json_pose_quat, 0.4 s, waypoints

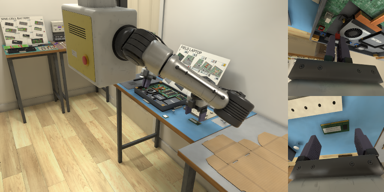R 398 -236 45, 0 0 -100, -4 -100 0, 79. L 406 179 58, -40 -12 -91, 28 -96 0, 9. Base. Camera -433 -840 624, 57 70 -44, 79 -62 3
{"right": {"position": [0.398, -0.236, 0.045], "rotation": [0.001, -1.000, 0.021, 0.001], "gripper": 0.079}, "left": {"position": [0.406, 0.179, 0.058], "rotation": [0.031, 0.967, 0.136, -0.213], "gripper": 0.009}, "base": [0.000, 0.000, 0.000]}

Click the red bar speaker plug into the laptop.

{"right": {"position": [0.398, -0.236, 0.044]}, "left": {"position": [0.400, 0.189, 0.058], "rotation": [0.086, 0.898, 0.384, -0.200], "gripper": 0.006}}
